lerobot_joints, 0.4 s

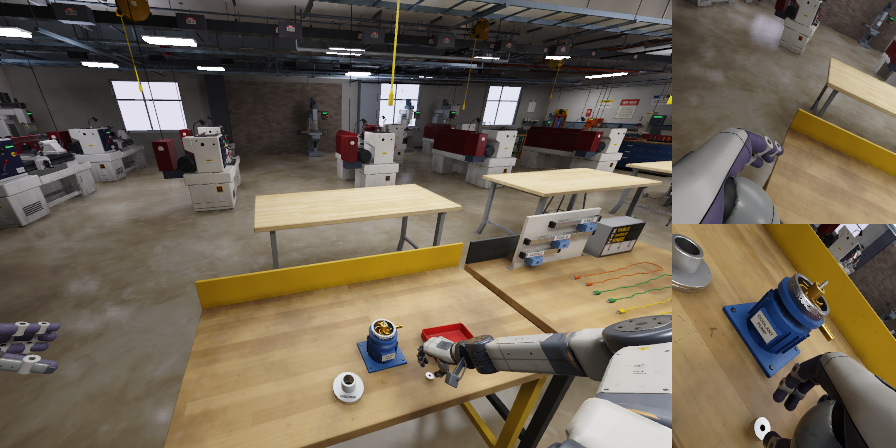R joints -15 82 -32 81 -1 1 79, 408 -609 917, 10 -11 -99, 99 4 10, 29, tips 15 26 124, 24 70 125, 6 70 125, -10 40 66, -22 39 59. L joints 43 18 -3 107 48 -92 60, 613 144 1313, 9 -81 -59, -97 -20 14, 96, tips 15 12 123, 21 -106 124, 4 -106 125, -13 -107 122, -28 -104 102. Torso joints 897. Base. Camera 127 -53 1643, 75 -53 -40, -57 -82 0
{"right_j1.pos": -14.8, "right_j2.pos": 82.0, "right_j3.pos": -31.6, "right_j4.pos": 80.9, "right_j5.pos": -1.4, "right_j6.pos": 1.2, "right_j7.pos": 78.7, "right_grip.pos": 30, "right_thumb_x.pos": 15.3, "right_thumb_y.pos": 26.1, "right_thumb_z.pos": 123.5, "right_index_x.pos": 23.7, "right_index_y.pos": 70.4, "right_index_z.pos": 125.0, "right_middle_x.pos": 6.3, "right_middle_y.pos": 70.0, "right_middle_z.pos": 124.5, "right_ring_x.pos": -9.7, "right_ring_y.pos": 40.5, "right_ring_z.pos": 65.6, "right_little_x.pos": -21.5, "right_little_y.pos": 38.7, "right_little_z.pos": 59.1, "left_j1.pos": 42.7, "left_j2.pos": 17.6, "left_j3.pos": -3.2, "left_j4.pos": 106.7, "left_j5.pos": 48.3, "left_j6.pos": -92.5, "left_j7.pos": 60.2, "left_grip.pos": 100, "left_thumb_x.pos": 15.0, "left_thumb_y.pos": 12.0, "left_thumb_z.pos": 123.1, "left_index_x.pos": 21.1, "left_index_y.pos": -105.6, "left_index_z.pos": 124.2, "left_middle_x.pos": 4.0, "left_middle_y.pos": -106.2, "left_middle_z.pos": 125.3, "left_ring_x.pos": -12.6, "left_ring_y.pos": -106.9, "left_ring_z.pos": 121.5, "left_little_x.pos": -28.1, "left_little_y.pos": -104.4, "left_little_z.pos": 102.2, "t1.pos": 896.6, "forward.pos": 0.0, "left.pos": 0.0, "turn_left.pos": 0.0}

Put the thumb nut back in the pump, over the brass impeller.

{"right_j1.pos": 11.1, "right_j2.pos": 80.8, "right_j3.pos": -58.5, "right_j4.pos": 71.8, "right_j5.pos": -13.2, "right_j6.pos": 13.7, "right_j7.pos": 88.8, "right_grip.pos": 33, "right_thumb_x.pos": 15.4, "right_thumb_y.pos": 23.6, "right_thumb_z.pos": 124.5, "right_index_x.pos": 23.7, "right_index_y.pos": 69.9, "right_index_z.pos": 125.9, "right_middle_x.pos": 6.3, "right_middle_y.pos": 70.6, "right_middle_z.pos": 125.5, "right_ring_x.pos": -9.7, "right_ring_y.pos": 40.4, "right_ring_z.pos": 66.6, "right_little_x.pos": -21.5, "right_little_y.pos": 38.8, "right_little_z.pos": 60.1, "left_j1.pos": 42.7, "left_j2.pos": 17.6, "left_j3.pos": -3.2, "left_j4.pos": 106.6, "left_j5.pos": 48.3, "left_j6.pos": -92.5, "left_j7.pos": 60.2, "left_grip.pos": 100, "left_thumb_x.pos": 15.0, "left_thumb_y.pos": 12.0, "left_thumb_z.pos": 123.1, "left_index_x.pos": 21.1, "left_index_y.pos": -105.6, "left_index_z.pos": 124.2, "left_middle_x.pos": 4.0, "left_middle_y.pos": -106.2, "left_middle_z.pos": 125.3, "left_ring_x.pos": -12.6, "left_ring_y.pos": -106.9, "left_ring_z.pos": 121.5, "left_little_x.pos": -28.1, "left_little_y.pos": -104.4, "left_little_z.pos": 102.2, "t1.pos": 896.7, "forward.pos": 0.0, "left.pos": 0.0, "turn_left.pos": 0.0}
